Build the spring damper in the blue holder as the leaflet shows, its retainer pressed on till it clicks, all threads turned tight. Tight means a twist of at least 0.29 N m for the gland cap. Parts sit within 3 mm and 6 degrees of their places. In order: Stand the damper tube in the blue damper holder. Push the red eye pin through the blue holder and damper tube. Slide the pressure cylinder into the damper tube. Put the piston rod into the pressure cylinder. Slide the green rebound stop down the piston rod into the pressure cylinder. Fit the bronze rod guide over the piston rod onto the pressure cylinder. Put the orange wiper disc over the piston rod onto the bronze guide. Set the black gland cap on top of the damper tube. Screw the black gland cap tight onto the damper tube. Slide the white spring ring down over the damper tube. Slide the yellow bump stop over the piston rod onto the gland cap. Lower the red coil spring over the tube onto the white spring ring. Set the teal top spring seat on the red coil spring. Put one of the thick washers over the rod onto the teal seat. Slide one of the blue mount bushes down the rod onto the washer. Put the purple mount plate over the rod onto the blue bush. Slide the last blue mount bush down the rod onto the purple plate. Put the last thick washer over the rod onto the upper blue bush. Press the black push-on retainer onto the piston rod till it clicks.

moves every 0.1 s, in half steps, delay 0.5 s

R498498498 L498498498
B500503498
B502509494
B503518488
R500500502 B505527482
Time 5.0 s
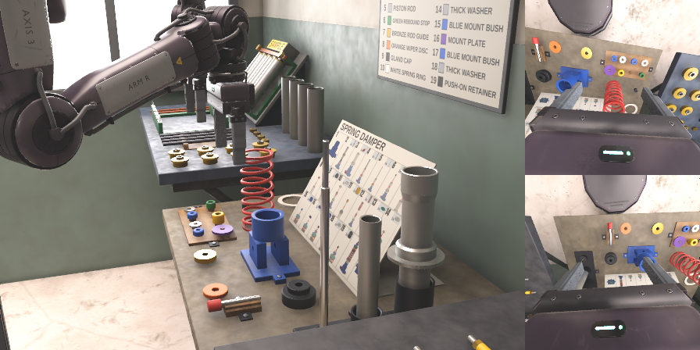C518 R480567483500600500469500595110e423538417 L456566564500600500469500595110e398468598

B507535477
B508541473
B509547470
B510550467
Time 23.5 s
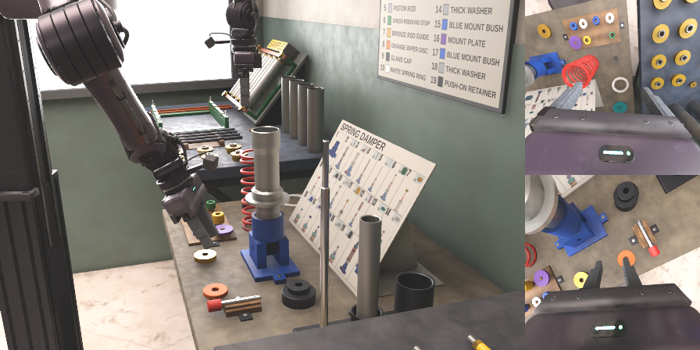C518 R467618499547588504492509401037e437509429 L484566607500600500500500600110e439468659

R505540478498484496500
R504532496498492500500
R502514500
R498502500500500500500
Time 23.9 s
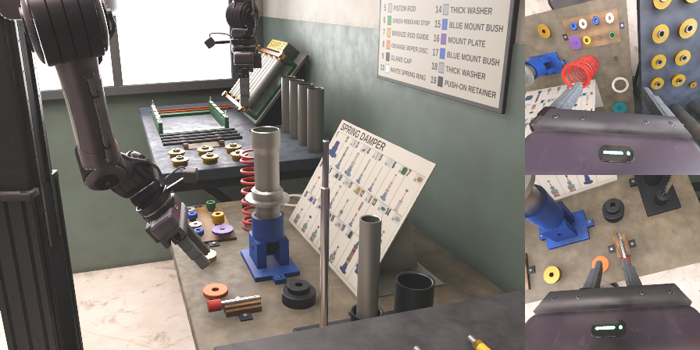C518 R466620481558581511515502401037e431507423 L484566607500600500500500600110e439469659

hold
hold
hold
hold
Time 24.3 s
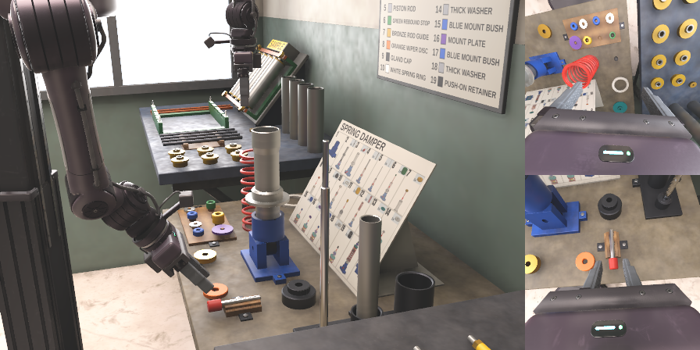C518 R468628477560579516526500403037e431509425 L484566607500600500500500600110e439469659

hold
hold
R502514500
R506528498
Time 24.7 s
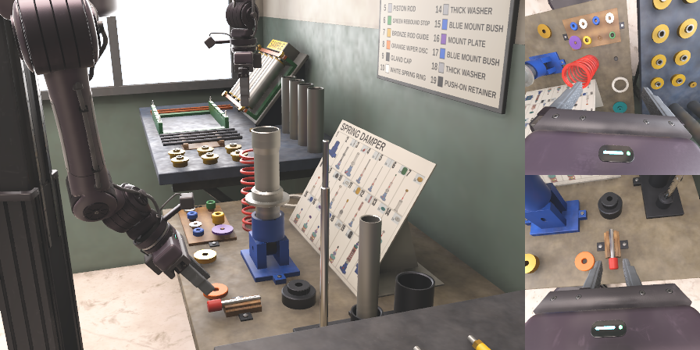C518 R467628477560579516526500403037e431509425 L484566607500600500500500600110e439469659

R508540500
R510546500
R508538500
R504528500
R502514500
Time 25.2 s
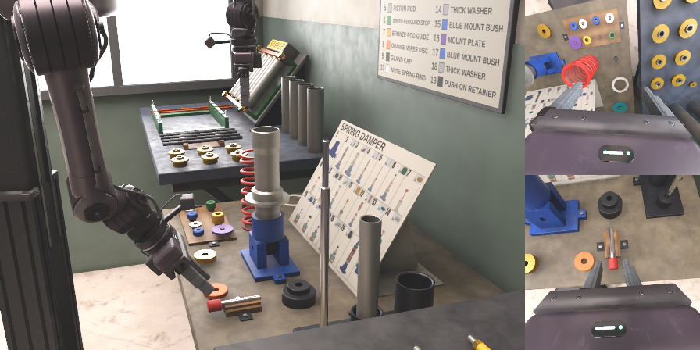C518 R468631477560579516526500403037e431511427 L484566607500600500500500600110e439469659

hold
hold
R498498500500500500473
hold
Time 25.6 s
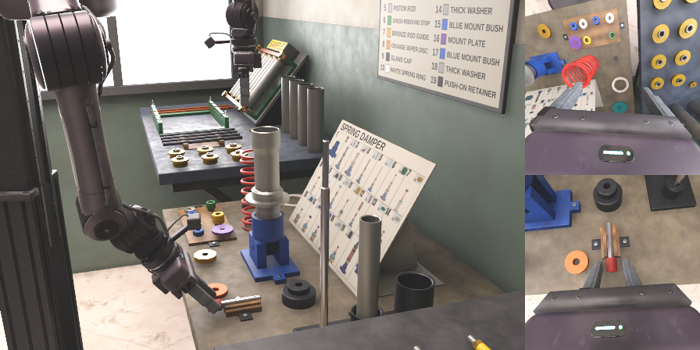C518 R470639477560579516526500403037e431517433 L484566607500600500500500600110e439469659

hold
hold
hold
hold
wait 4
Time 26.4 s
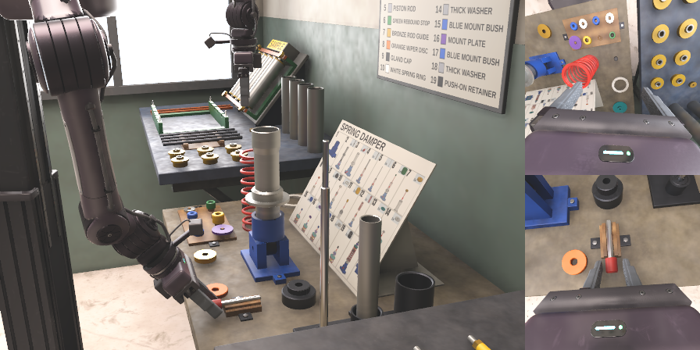C518 R470641477560579516526500403037e431517433 L484566607500600500500500600110e439469659

hold
hold
hold
hold
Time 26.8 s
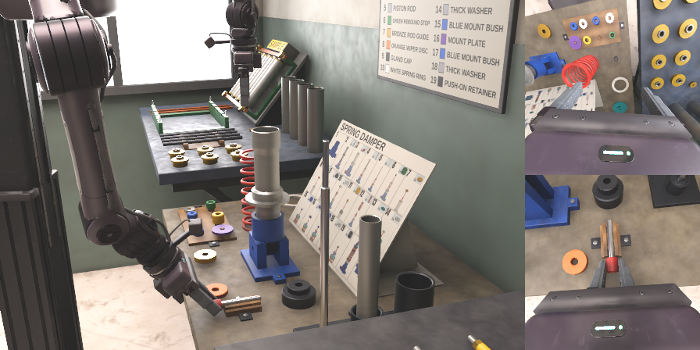C518 R470641477560579516526500403021e431517434 L484566607500600500500500600110e439469659

R500500496
R502502496
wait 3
R500480496
R498458500
R488450520
R477454539500498498500
R472472567
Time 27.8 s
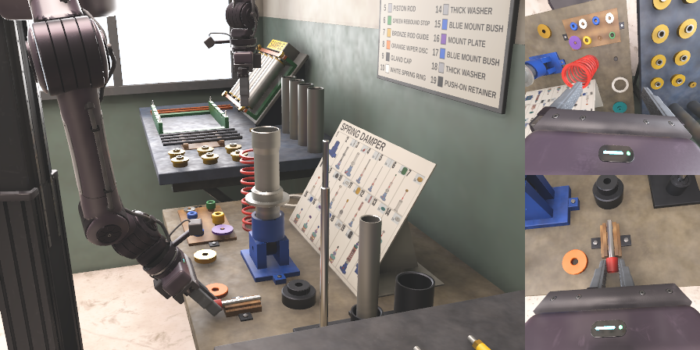C518 R470641477560579516526501403021e431517434 L484566607500600500500500600110e439469659

R476494591e511530540
R480504602
R482506598
R484506594
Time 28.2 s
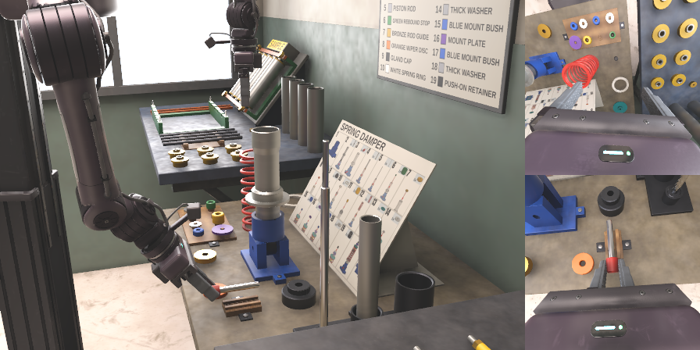C518 R468631481560579516526500403021e431513428 L484566607500600500500500600110e439469659

R486508584
R499510560
R505510536
R506506516500500502500
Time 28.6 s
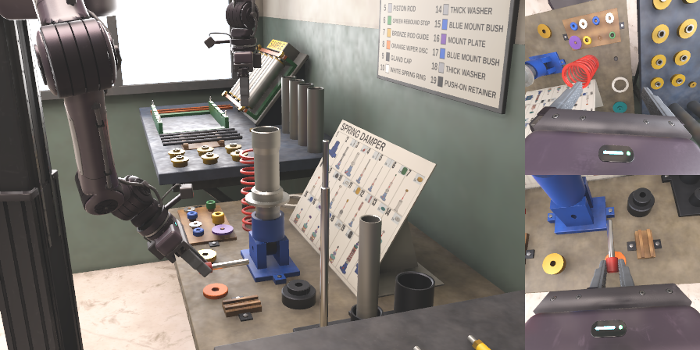C518 R464631502560578516526500403021e433521439 L484567607500600500500500600110e439469659

hold
hold
hold
hold
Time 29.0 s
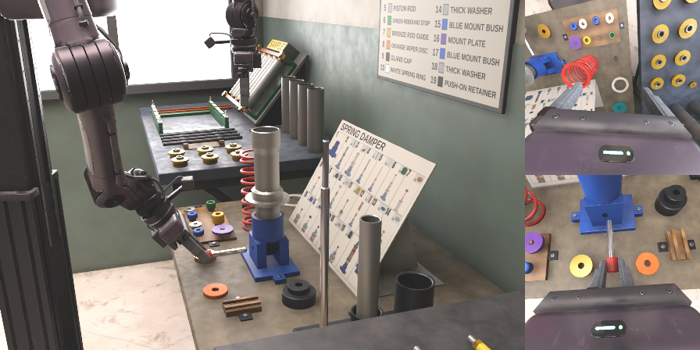C518 R463634516560578516526500403021e432526449 L484566608500600500500500600110e439469659

hold
hold
R506500502502500498500
R514500504
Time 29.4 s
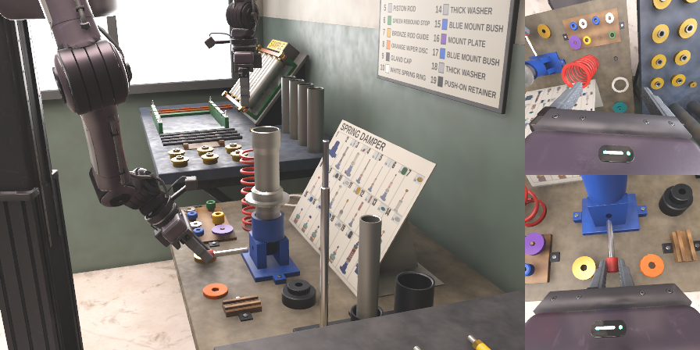C518 R464634517559579516526500403021e433526449 L484566607500600500500500600110e439469659

R518498504
R518498504
R518498504
R520498504
R524498507
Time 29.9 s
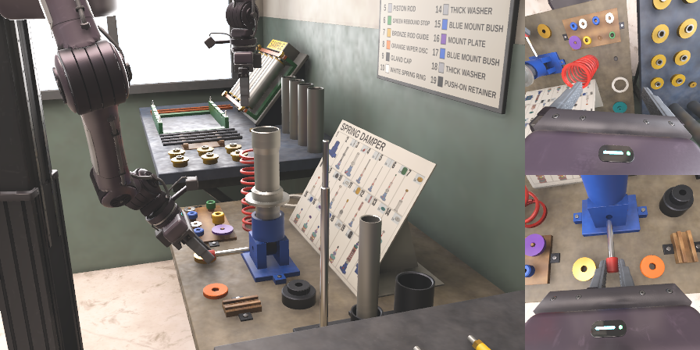C518 R465634518560579516526500403021e433527450 L484566607500600500500500600110e439469659

R528498507
R534498509
R538498509
R540498509
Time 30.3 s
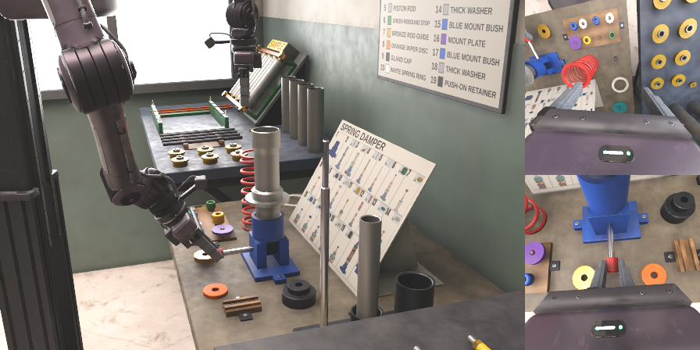C518 R470634519560579516526500403021e434526450 L484567607500600500500500600110e439469659

R538498509
R532498509
R524498507
R512498502
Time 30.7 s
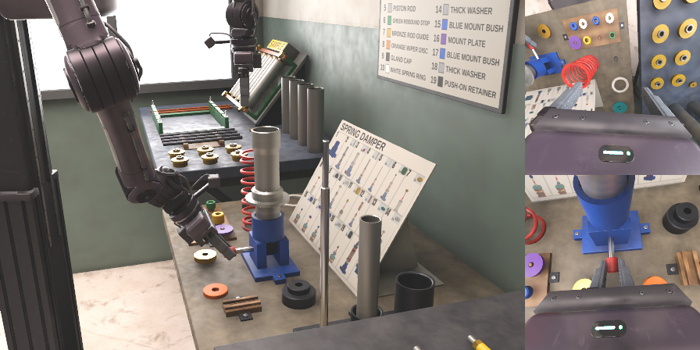C518 R478634521560579516526500403021e436526452 L484567607500600500500500600110e439469659

hold
hold
hold
R500498498500500500500
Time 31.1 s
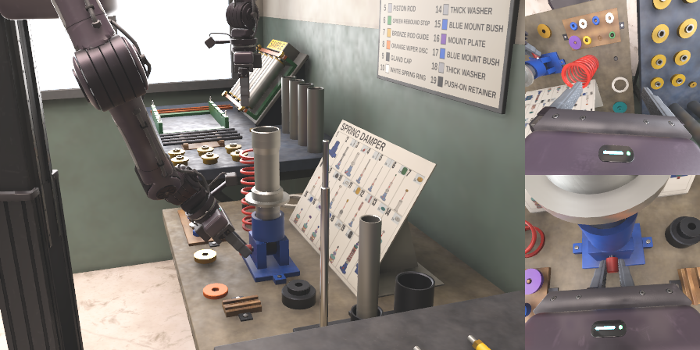C518 R485634523560579516526500403021e439526454 L484567607500600500500500600110e439469659

hold
hold
hold
R498498498
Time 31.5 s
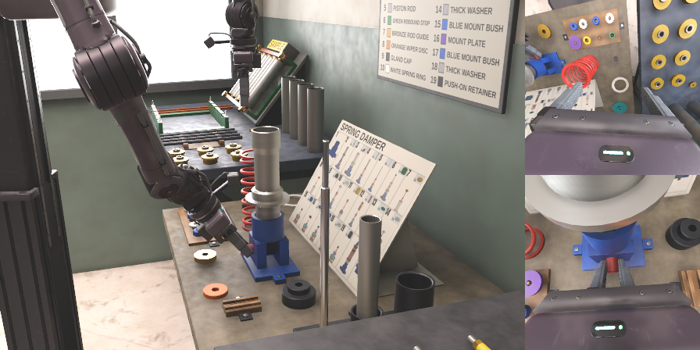C518 R485634523559579516526500403021e439526454 L484566607500600500500500600110e439469659

hold
hold
hold
R498498498500500500516
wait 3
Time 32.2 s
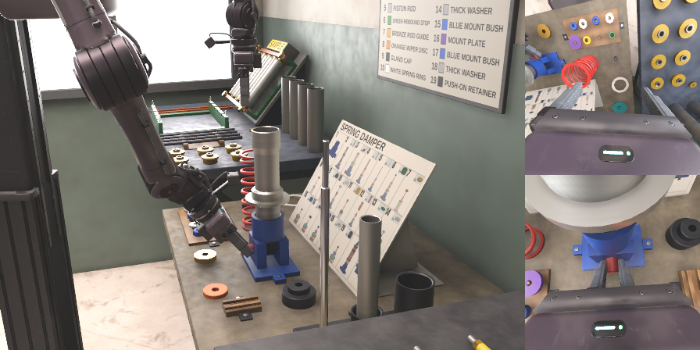C518 R485634523559579516526500403021e439526454 L484567607500600500500500600110e439469659

hold
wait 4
R490490498500500498500
R478476493500500498523
R466460483500504498500
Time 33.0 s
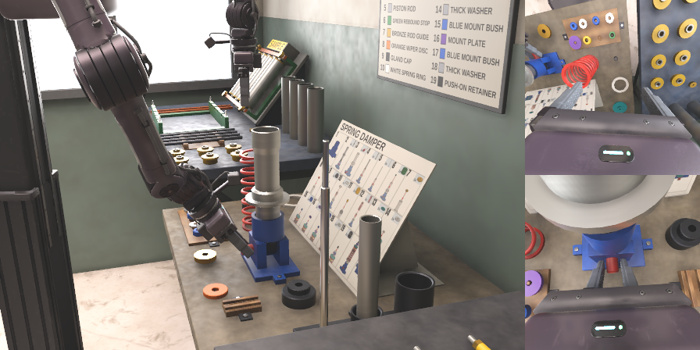C518 R485634523559579516526500403037e439526454 L484566607500600500500500600110e439469659

R459444467500508498500
R469438447500516498500
R494442426500526498500
R514446416500534496500
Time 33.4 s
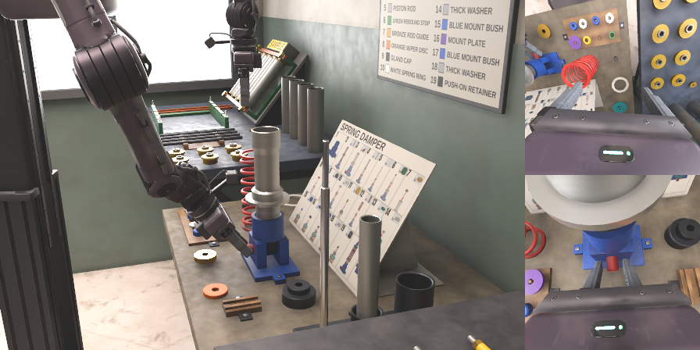C518 R483631522560579516526500403037e438525452 L484567608500600500500500600110e439469659

R522450412500536496500
R524452413500536496500
R526450415500536496500
R526452421500536496500
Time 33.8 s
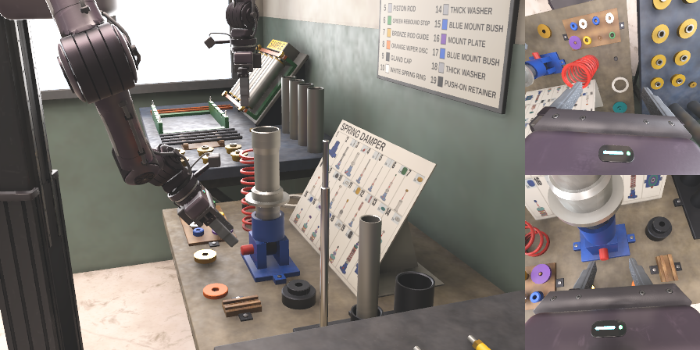C518 R477619511562578508514500401060e437519440 L484566607500600500500500600110e439469659

R532452425498536496500
R538452431498536496500
R543452439498534496500
R547452445498534496500
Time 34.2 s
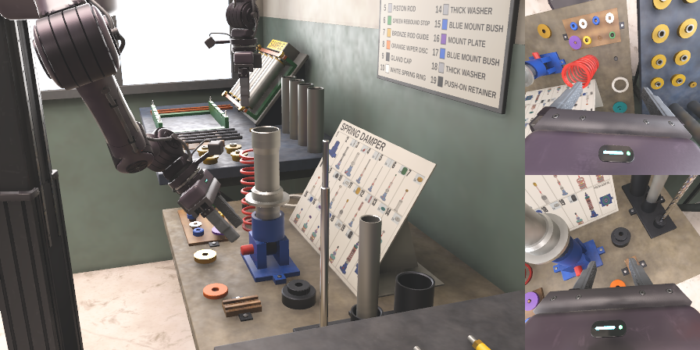C518 R483608493564577491486500401060e434513430 L484567607500600500500500600110e439469659

R553450453498536496500
R561450459498536498500
R567452468498534498500
R571452472498536498500
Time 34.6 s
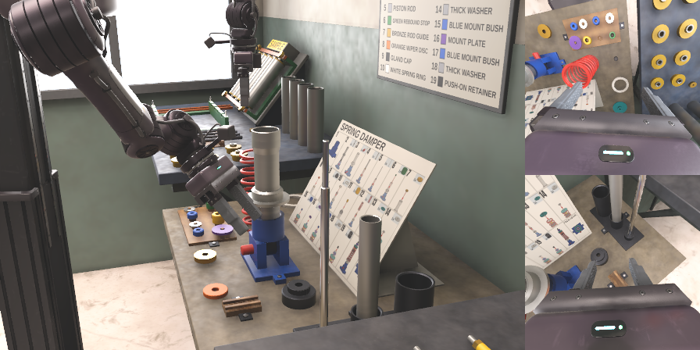C518 R491597477561575473460500408060e431508424 L484566607500600500500500600110e439469659

R575450480498536498500
R578452482498534498500
R580454484498534496500
R574464484496536498500
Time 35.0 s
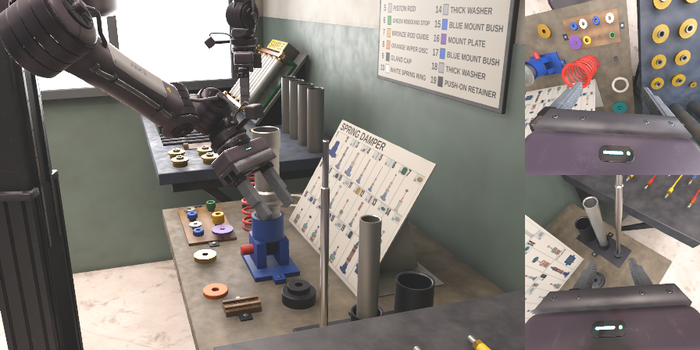C518 R505586468553573457437500422060e428510425 L484566607500600500500500600110e439469659

R568474484496534498500
R556488485498532498500
R542506485498532498500
R524520487498524498500
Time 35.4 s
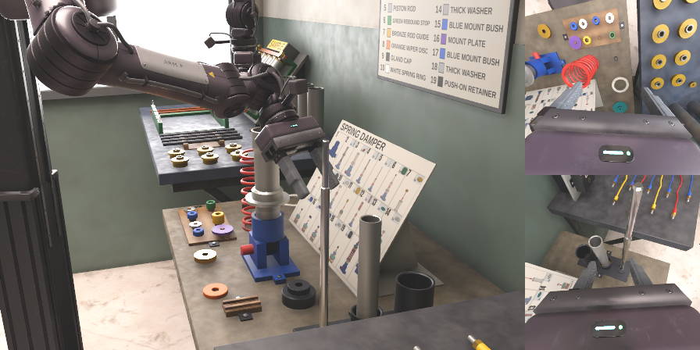C518 R523576464540572443418500443060e436517436 L484566607500600500500500600110e439469659

R508526488498518498500
R500522492498510498500
hold
hold
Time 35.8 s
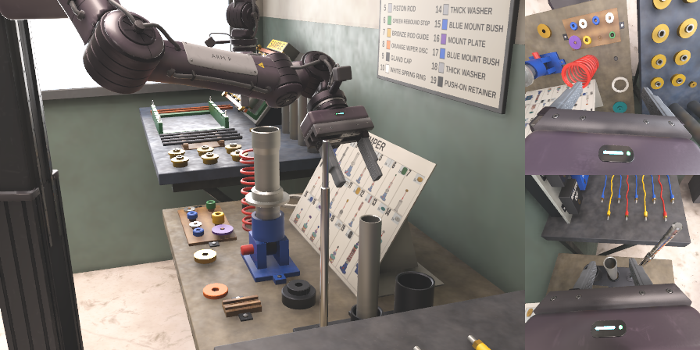C518 R536574460524570433406499466060e448518449 L484567607500600500500500600110e439469659

hold
hold
R500512492
R500526486
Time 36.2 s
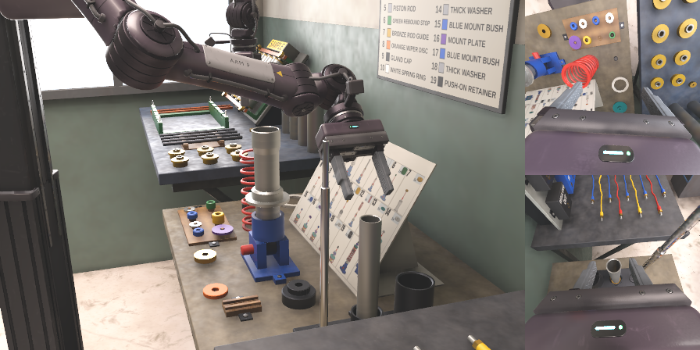C518 R538579459519569430403500474060e451518455 L484566607500600500500500600110e439469659

R498536484
R498540486502500500500
R498534490
R498524494
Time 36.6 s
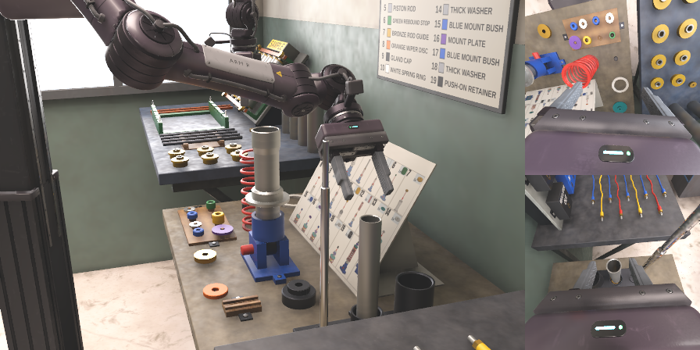C518 R538580458519569430403500474060e451518455 L484566607500600500500500600110e439469659

R498512496
hold
hold
R498498498500500500463
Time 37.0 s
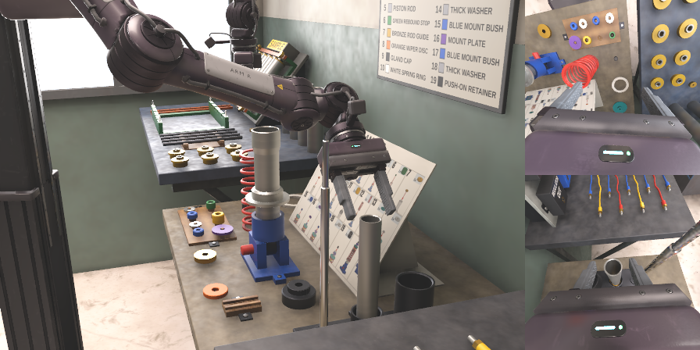C518 R538588455518569430403500474060e451519458 L484566607500600500500500600110e439469659

hold
hold
hold
hold
hold
